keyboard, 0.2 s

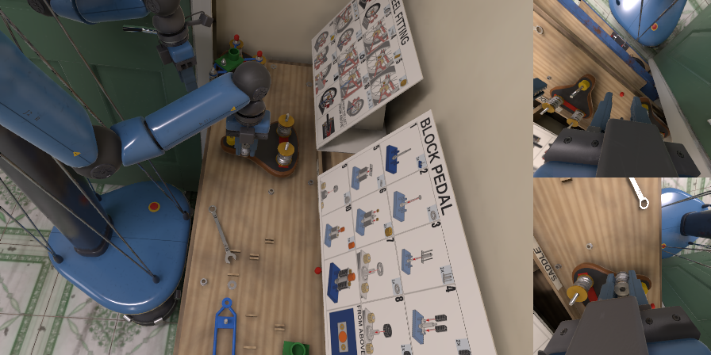R 27 736 530, 0 100 -1, -100 0 4, 24. L -127 691 699, 18 98 -6, -46 14 88, 35. Base. Camera 865, 9 85 52, 99 -11 0

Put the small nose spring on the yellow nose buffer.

R> a17 r11 w37 x9
